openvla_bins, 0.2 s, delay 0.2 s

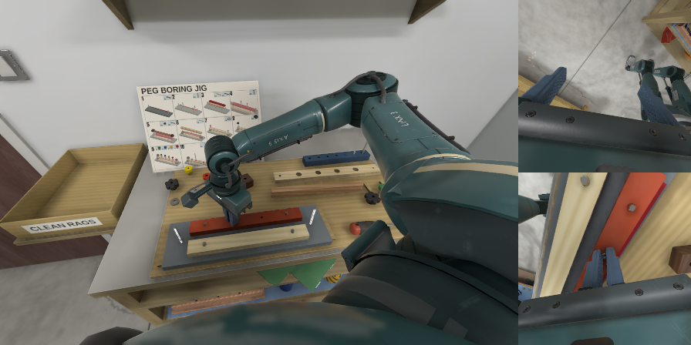R -72 122 524, 0 74 67, -75 -45 50, 8. L -558 283 1, 0 74 67, 81 -39 44, 110. Base. Head -36 42. Camera 500, 0 -74 -67

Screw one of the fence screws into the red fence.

128 128 128 128 130 130 53 128 128 128 128 128 128 255 128 128 128 128 128
